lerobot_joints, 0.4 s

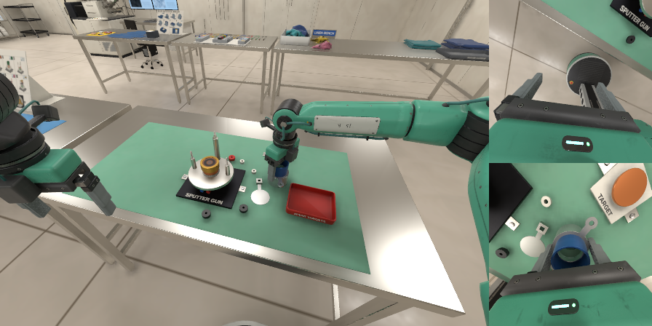R joints 99 33 -104 99 -84 80 21, 590 -131 44, 0 1 -100, 69 -73 -1, 69. L joints 106 72 -76 138 116 -105 70, 347 299 207, 0 0 -100, 0 -100 0, 110. Torso joints 548. Camera 138 -2 503, 74 -2 -68, -3 -100 0
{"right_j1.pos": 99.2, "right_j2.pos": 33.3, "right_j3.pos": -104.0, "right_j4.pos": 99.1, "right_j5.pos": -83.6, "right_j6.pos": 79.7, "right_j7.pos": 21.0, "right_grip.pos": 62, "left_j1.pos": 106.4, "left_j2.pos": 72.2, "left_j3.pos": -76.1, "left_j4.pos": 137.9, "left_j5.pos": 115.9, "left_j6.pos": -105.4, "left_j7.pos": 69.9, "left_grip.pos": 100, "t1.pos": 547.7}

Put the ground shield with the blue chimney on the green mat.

{"right_j1.pos": 99.2, "right_j2.pos": 33.2, "right_j3.pos": -103.9, "right_j4.pos": 99.0, "right_j5.pos": -83.4, "right_j6.pos": 79.8, "right_j7.pos": 20.8, "right_grip.pos": 76, "left_j1.pos": 106.4, "left_j2.pos": 72.2, "left_j3.pos": -76.1, "left_j4.pos": 137.9, "left_j5.pos": 115.9, "left_j6.pos": -105.4, "left_j7.pos": 69.9, "left_grip.pos": 100, "t1.pos": 547.6}
